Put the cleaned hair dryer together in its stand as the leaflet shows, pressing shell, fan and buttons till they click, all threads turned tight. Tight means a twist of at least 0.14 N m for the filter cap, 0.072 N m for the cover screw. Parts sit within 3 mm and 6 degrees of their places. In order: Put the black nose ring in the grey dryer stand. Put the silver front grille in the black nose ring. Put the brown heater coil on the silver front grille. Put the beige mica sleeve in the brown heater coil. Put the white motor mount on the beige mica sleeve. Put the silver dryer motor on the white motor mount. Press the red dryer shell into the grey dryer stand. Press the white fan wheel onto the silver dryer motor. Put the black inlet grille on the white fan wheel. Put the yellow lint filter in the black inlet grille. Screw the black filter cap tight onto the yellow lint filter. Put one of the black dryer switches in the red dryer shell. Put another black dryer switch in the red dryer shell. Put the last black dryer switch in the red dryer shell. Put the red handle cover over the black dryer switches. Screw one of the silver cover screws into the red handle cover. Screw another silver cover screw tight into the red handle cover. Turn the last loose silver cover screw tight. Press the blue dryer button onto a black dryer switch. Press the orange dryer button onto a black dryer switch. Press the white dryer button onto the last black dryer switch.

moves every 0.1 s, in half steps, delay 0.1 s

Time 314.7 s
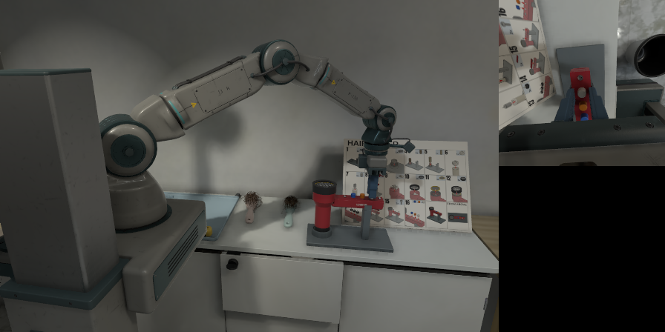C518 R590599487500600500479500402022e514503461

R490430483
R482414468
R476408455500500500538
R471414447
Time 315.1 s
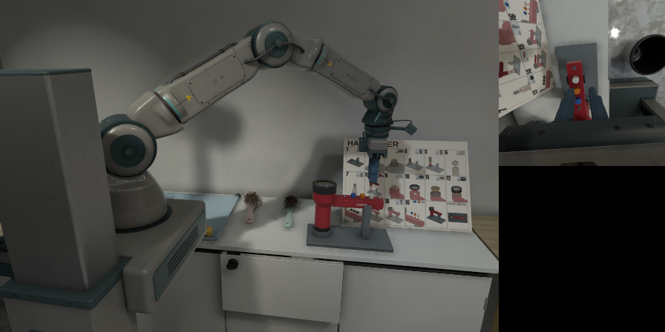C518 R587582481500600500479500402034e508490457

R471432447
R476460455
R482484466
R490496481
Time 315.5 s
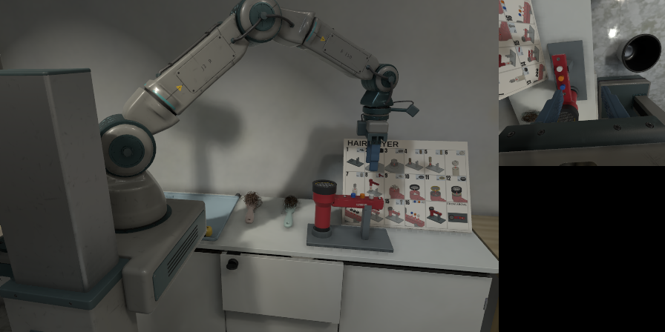C518 R582573472500600501479501402060e502480452

hold
hold
R500502500
hold
hold
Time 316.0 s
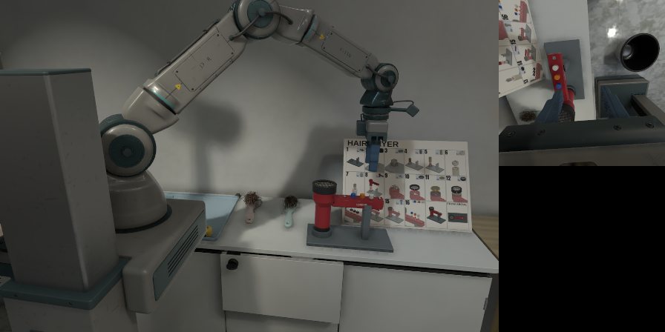C518 R581573471500600500479500402060e502480451

hold
hold
hold
hold
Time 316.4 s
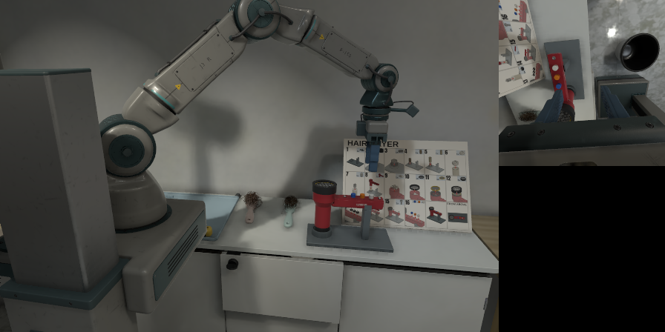C518 R581573471500600500479500402060e502480451

hold
hold
hold
hold
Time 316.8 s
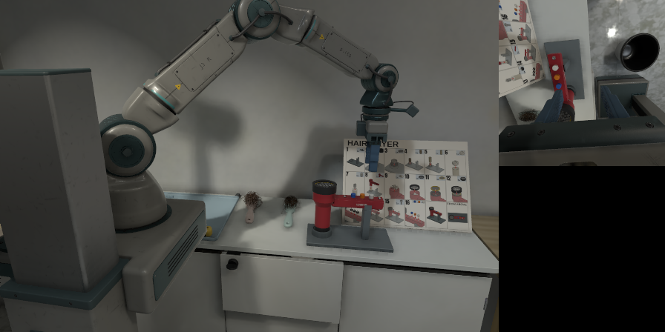C518 R581573471500600500479500402060e502480451

done
